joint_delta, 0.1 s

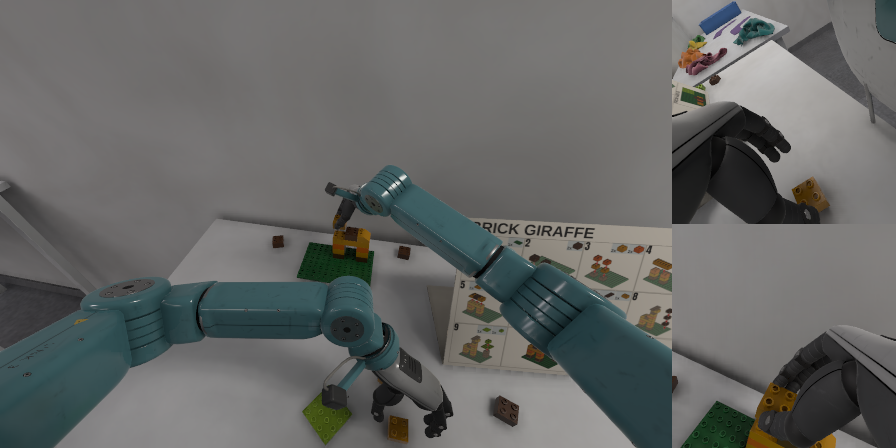R joints 67 9 -59 69 32 -61 69, 653 11 139, 7 43 -90, 99 -15 0, 25, tips 15 26 124, 20 66 125, 4 66 125. L joints 64 12 -86 105 76 -60 -7, 260 -100 71, -24 4 -97, 15 99 0, 62, tips 15 -8 124, 21 -85 126, 4 -85 126. Torso joints 311. Base. Head 2 42. Camera 151 3 574, 74 3 -67, 4 -100 0

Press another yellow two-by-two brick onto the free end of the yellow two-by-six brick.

R498502499503498502501486t501532488i500477492m500488496 L500500500500500500500501t500500500i500500500m500500500 B500500500 E500500
